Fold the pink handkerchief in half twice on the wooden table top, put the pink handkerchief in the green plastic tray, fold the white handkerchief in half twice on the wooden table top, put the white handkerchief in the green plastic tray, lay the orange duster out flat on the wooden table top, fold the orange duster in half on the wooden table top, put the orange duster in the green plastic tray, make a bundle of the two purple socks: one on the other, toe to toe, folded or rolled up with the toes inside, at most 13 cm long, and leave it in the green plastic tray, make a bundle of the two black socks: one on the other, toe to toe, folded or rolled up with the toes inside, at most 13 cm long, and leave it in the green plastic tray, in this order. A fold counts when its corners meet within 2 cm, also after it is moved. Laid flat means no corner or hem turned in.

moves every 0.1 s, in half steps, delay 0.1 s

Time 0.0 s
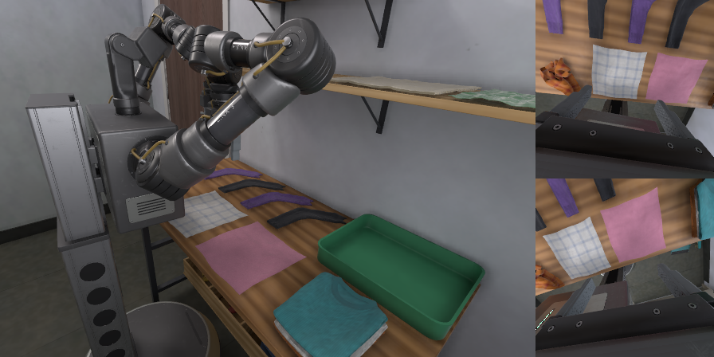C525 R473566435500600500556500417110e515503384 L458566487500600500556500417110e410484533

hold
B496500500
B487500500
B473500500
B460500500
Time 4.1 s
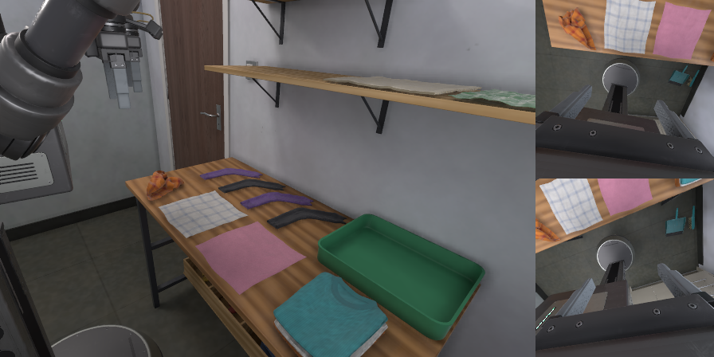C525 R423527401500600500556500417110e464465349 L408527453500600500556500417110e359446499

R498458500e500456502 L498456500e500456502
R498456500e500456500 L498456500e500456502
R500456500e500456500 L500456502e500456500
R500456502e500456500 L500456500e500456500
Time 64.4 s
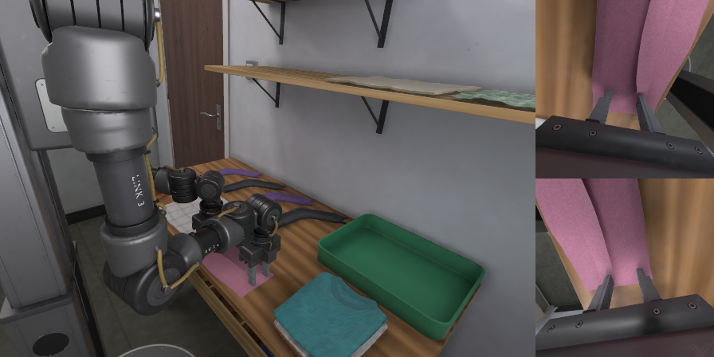C525 R501646400499600500570501571041e454586339 L463646432499600499430499429042e389586452

R494504494500500500504 L494504496500500500504
R494504494 L494504496
R496504494498500502504 L494504496500500500505
R496504494 L494504496
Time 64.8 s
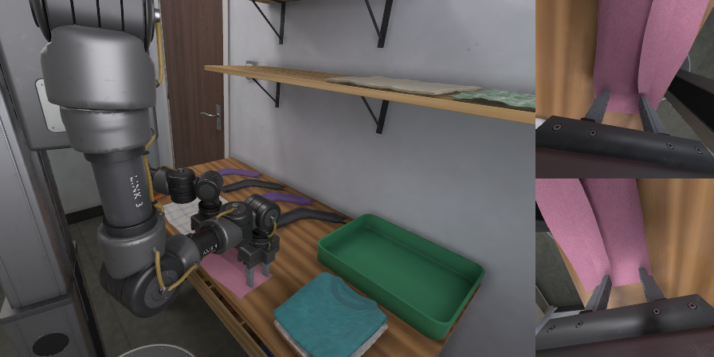C525 R500646399500600500570500571052e453586338 L462646431499600499430499429054e389586452

R496504496500500500505 L494504498500500500505
R494504494 L494504496
R496504496500500500504 L494504496500500502505
R496504494 L494504496
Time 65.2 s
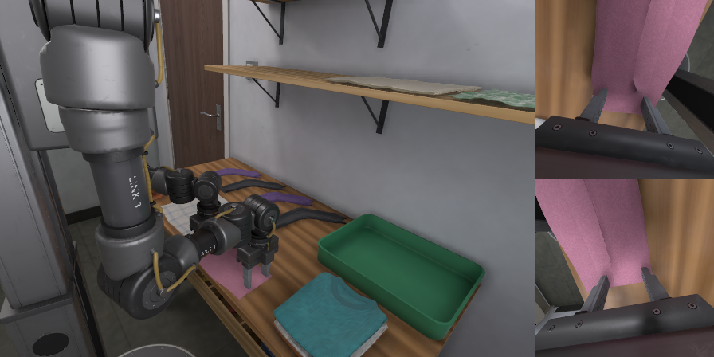C525 R499646399500600500570500571057e453586337 L462646430500600499430499429059e388586452

R496504494498500500504 L494504498500500500504
R494504494 L494504498
R496504496500500502504 L494504496500500500504
R494504496 L494504496
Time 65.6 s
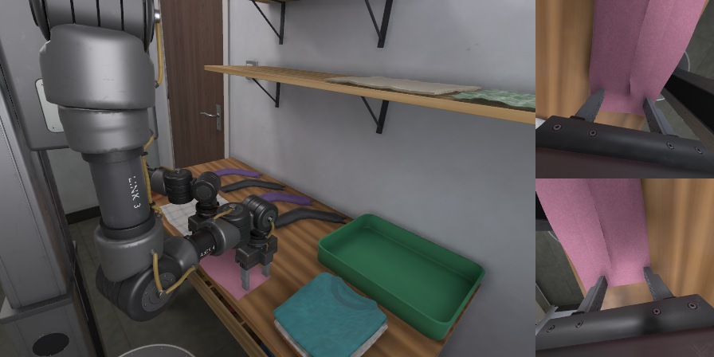C525 R499646398500600499570501571067e452586336 L461646430500600500430500429072e388586453

R496504496 L494504498
R496504496 L496504498
hold
hold
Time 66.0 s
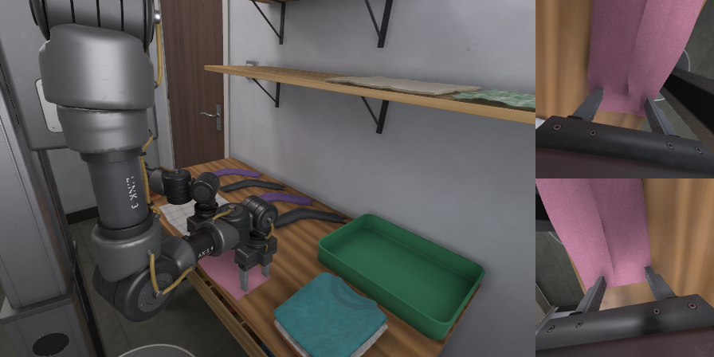C525 R498646398499600500570501571068e452586336 L460646429500600500430500429072e387586453

hold
R498500496 L498498500
R498494498 L498494500
R498490498 L498488500
R500488500 L498486498
